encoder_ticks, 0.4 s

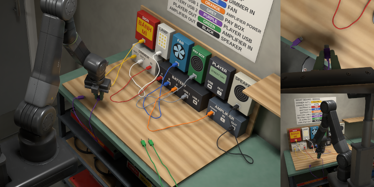R joints -25 32 114 8 21 -18, 438 119 86, 19 14 -97, 58 -81 -1, 15. Torso joints 484. Base. Camera -456 -1138 1357, 53 58 -63, 77 -63 7
1762,2414,3340,2142,2287,1846,15,484,0,0,2048

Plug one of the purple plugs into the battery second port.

1911,2422,3211,2120,2408,1836,0,484,0,0,2048
